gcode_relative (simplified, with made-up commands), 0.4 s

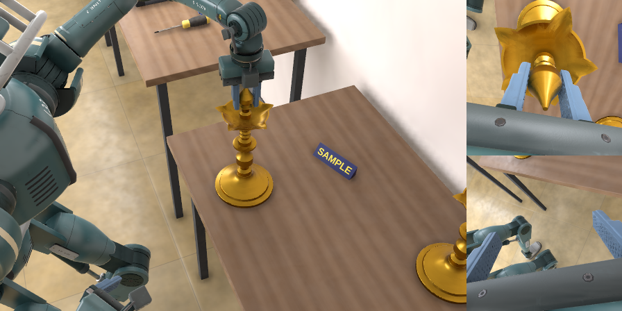R 345 -271 277, 23 70 -67, 84 -49 -23, 110. L 502 219 293, 0 2 -100, 97 26 1, 34. Base. Camera 507 -647 1032, -3 69 -73, 100 4 0

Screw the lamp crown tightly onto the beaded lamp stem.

T2 G91 G1 X-1.8 Y0.7 Z-0.1 A-0.5 B0.9 C-49.6 S0.2
